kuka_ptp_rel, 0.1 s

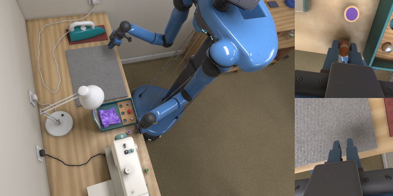R joints 17 -7 120 4 -90 -11, 458 -311 1019, 40 -4 -91, -9 -100 1, 14. L joints 19 -6 107 3 -91 -19, 420 318 932, 18 0 -98, 0 -100 0, 23. Torso joints 831. Base. Camera 730 617 2375, -28 -32 -91, -94 29 19

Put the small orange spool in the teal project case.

L: PTP_REL {A1 -0.01, A2 0.05, A3 0.72, A4 0.00, A5 -0.77, A6 0.05}
L: GRIP(0.0)
